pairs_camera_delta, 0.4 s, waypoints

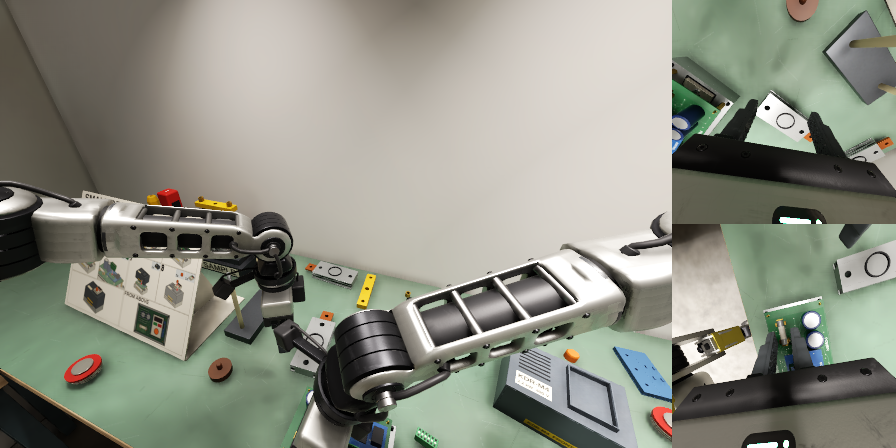R -32 275 353, -31 76 56, 35 -46 82, 20. L -100 200 503, 0 87 50, -17 -49 86, 71. Base. Camera 524, 0 -87 -50

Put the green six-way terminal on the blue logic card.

R: position x=+86 y=-26 z=-2 rotation rx=-4.4 ry=+9.7 rz=-4.2 | L: position x=+0 y=+0 z=+0 | base forward=+0 left=+0 turn_left=+0.0
